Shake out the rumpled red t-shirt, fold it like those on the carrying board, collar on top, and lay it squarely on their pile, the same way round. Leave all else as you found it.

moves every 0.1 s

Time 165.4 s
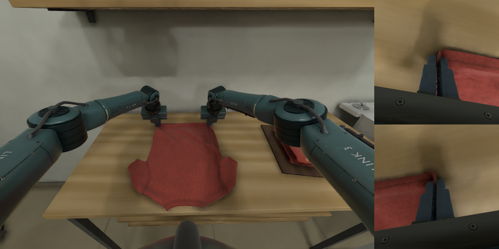C538 R530613399499594534600500503003e560544314 L464613397499594534600500503004e431547312 E500538

R511500496 L511500497 B504509502
R513500495 L513500497 B505510502
R515500494 L515500496 B505512502
R516500494 L516500495 B506513502
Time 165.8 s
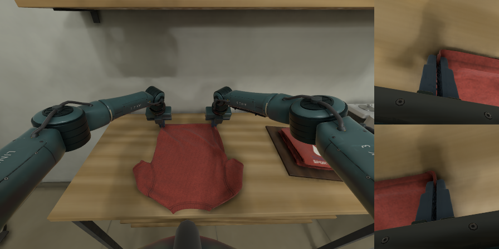C538 R535613397499594534600500503003e567541313 L469613396500594534600500502004e433547312 E500538

R517500494500501499500e518490497 L517500494500501500500 B506514502
R518500494 L518500495 B506514502
R519500493 L518501495 B506515503
R519500493 L518500494 B506515503
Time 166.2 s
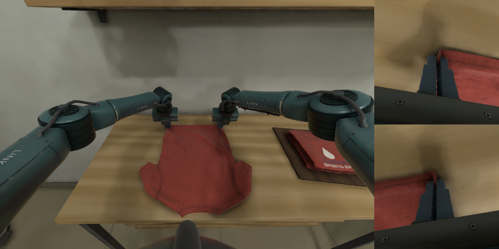C538 R543613394500594534600499502003e575538312 L478613393500594534600500501004e437547313 E500538

R519500493500501500500 L519500494500501500500 B506515503
R518500493 L518500494 B506515502
R518500493 L518500494 B506514502
R517500493 L517501494 B506514502
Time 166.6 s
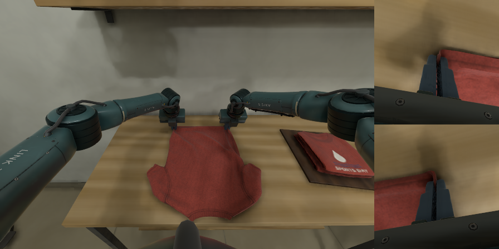C538 R551613391500594534600500501003e583536309 L486613390500594534600500501004e440547313 E500538

R516500494 L516501495 B506513503
R515500494500501500500 L515500495500501500500 B505512503
R514500495 L513500496 B505511502
R512500495 L512500496 B504510501
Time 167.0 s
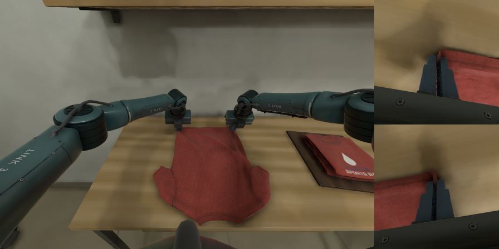C538 R557613388500594534600500500003e589535307 L492613388500594534600500500004e443547313 E500538

R510500496 L510500497 B504508501
R508500497 L508500497 B503506501
R506500498 L506500498 B502505501
R504501498 L504500499
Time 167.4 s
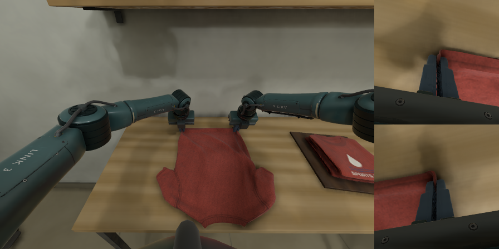C538 R560613387500594534600500500003e592534306 L495613387500594534600500500004e445547313 E500538

R502500499 B501502501
hold
hold
hold
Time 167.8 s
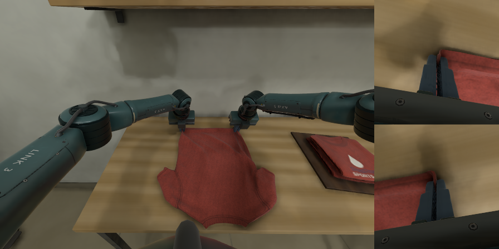C538 R561613387500594534600500500003e592534306 L495613387501594534600500500004e446547313 E500538

hold
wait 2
R500501500e499499501 L500501500e501499500
Re498496501 Le502497499
Re497494502 Le504494499
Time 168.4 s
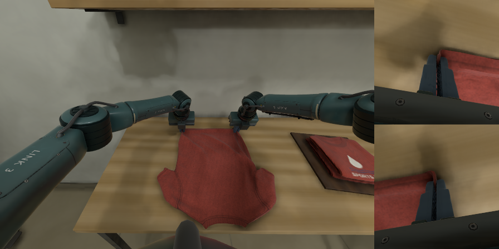C538 R561614387500594534600500500003e592535306 L495615387500594534600500500004e446548313 E500538

Re497493502 Le504492499
Re497493502 Le505493498
Re496493502 Le505493498
Re496492502 Le505493498
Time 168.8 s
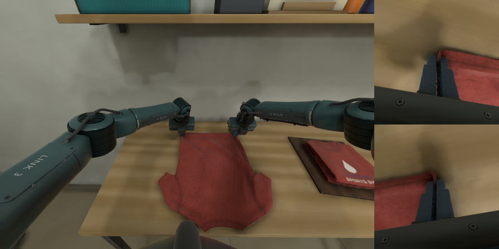C538 R561622387500594534600500500003e590539307 L495622387501594534600499500004e448552312 E500538

R500500500e497494501 L500500500e504495499
Re499496501 Le503496499
hold
hold
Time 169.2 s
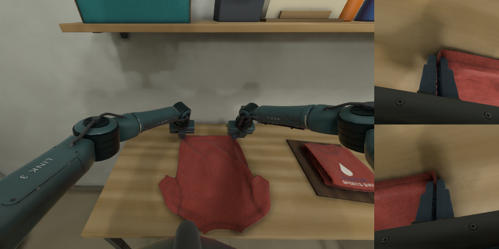C538 R561625387500594534600500500003e589542307 L495626387501594534600500500004e449554312 E500538

hold
hold
hold
Le501496501
Le503490502
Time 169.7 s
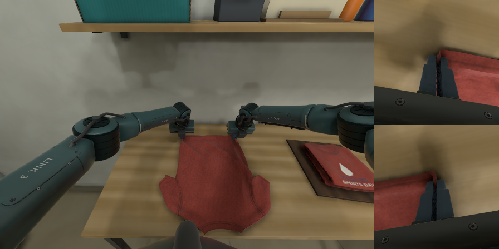C538 R561625387500594534600500500003e589541307 L495626387501594534600499500004e449553312 E500538

Le504486502
Le506485502
Le507484501
L500500500e508487501
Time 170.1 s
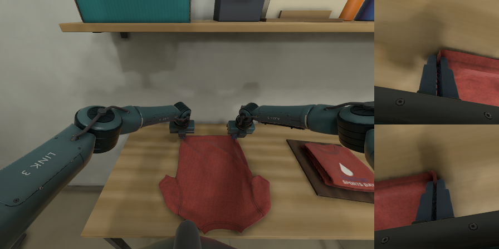C538 R561625387500594534600500500003e589541307 L495625387500594534600500500004e452547313 E500538

Le508488500
Le509489500
Le511487499
L500500499499500500500e510489498
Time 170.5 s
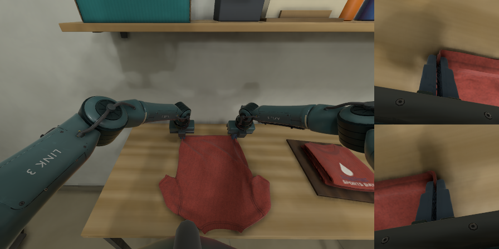C538 R561625387500594534600500500003e589541307 L495625387501594534600500500004e455542313 E500538

Le510491498
hold
hold
hold
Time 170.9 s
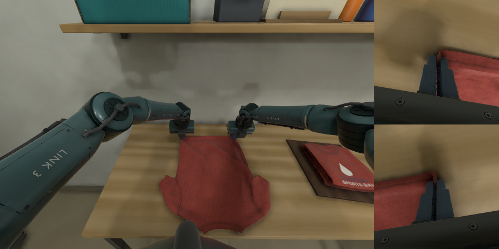C538 R561626387500594534600500500003e589542307 L495626387501594534600500500004e458540312 E500538

hold
hold
R501500500500500500510
R503501500500500500516
R505502500
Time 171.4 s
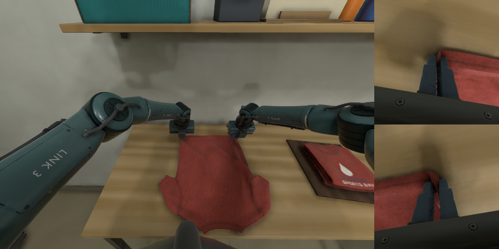C538 R561626387500594534600500500014e590542307 L495626387501594534600500500004e458540312 E500538

R506502500500500500514
R505501500
R504500500500500500503
R503495499500497499500
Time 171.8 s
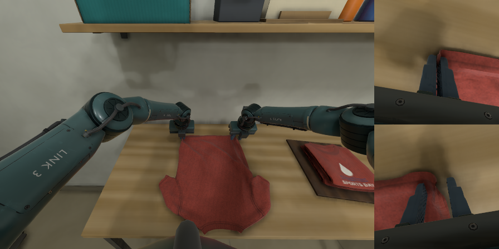C538 R563626387500594534600500500030e591542306 L495626387501594534600500500004e458540312 E500538

R503488498500494498500
R502480497500493497500
R501476496500493497505
R501476496500493497500
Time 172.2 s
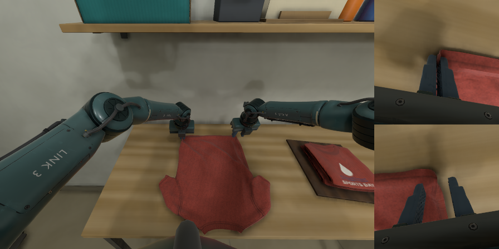C538 R564619386500594534599496510035e594537305 L495626387501594534600500500004e458540312 E500538

R501478495500492497500
R500484493500489497500
R499488492500485496500
R498491490500483495500
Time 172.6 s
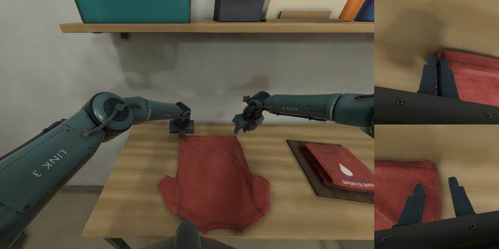C538 R564611383499594534596491526035e598533302 L495626387501594534600500500004e458540312 E500538

R496491488500483494500
R495492486500483494500
R494491485500483495500
R494492483500483495500
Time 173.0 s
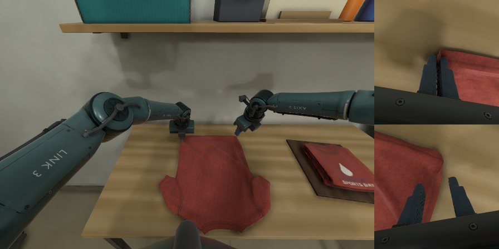C538 R562607377498594534585484549035e601530299 L495626387501594534600500500004e458540312 E500538

R492492482500483495503
R491493480500483495500
R491493480500483495500e506489493
R490494479500483494500
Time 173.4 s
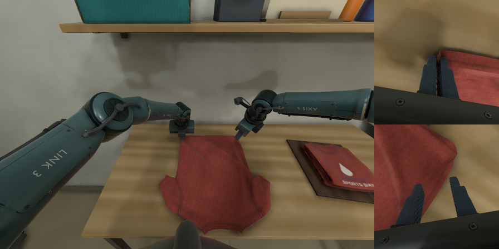C538 R559604369497594534568477569038e605526296 L495626387501594534600500500004e458540312 E500538

R489494478500483494500
R489495478500483495500
R489496478500483495500
R488496478499484495500
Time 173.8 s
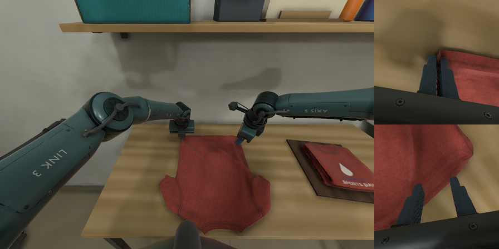C538 R554602360496594533547472584038e607523293 L495625387501594534600500500004e458540312 E500538

R487496478499483494500
R487496479500483494500
R487497479500483495500
R487498479500483495500
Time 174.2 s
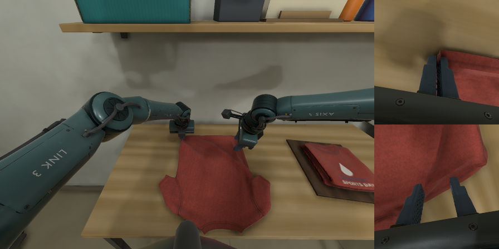C538 R548600350495595532522470593038e608521292 L495625387501594534600500500004e458540312 E500538

R487498481500483495500
R486499482500483495500e496493501
R486500483500483495500e493492503
R486500484500483494500
